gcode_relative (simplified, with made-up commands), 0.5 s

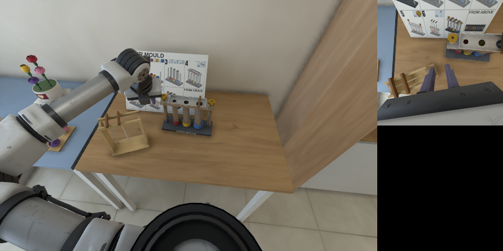R 718 205 1023, 42 9 -90, 25 -97 1, 25. Base. Head 6 50. Camera 247 8 1464, 64 7 -77, 10 -99 0

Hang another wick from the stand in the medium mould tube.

G91 G1 X-43.9 Y94.2 Z8.8 A0.0 B0.1 C8.2 S24.8
